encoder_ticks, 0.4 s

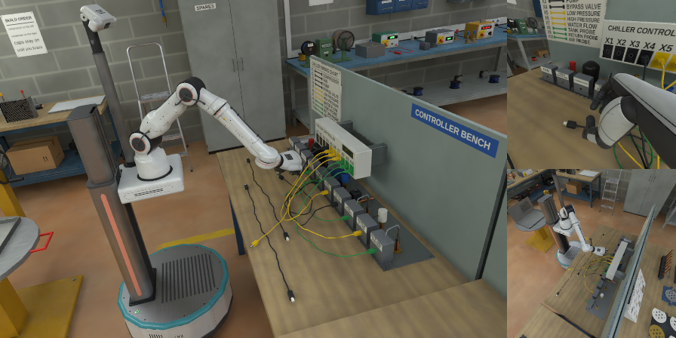R joints 30 46 95 -86 -61 106, 692 -103 75, 3 54 -84, 97 18 15, 5, tips 24 48 154, 25 86 157, 9 62 105, -14 57 94, -30 56 84. Torso joints 546. Base. Camera 284 -1568 912, 14 87 -47, 97 -22 -11
2385,2569,3123,1072,1354,3257,5,24,48,154,25,86,157,9,62,105,-14,57,94,-30,56,84,546,0,0,2048

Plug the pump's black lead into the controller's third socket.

2343,2596,3044,884,1388,3369,5,23,48,155,26,86,157,9,62,106,-14,57,94,-30,55,84,546,0,0,2048
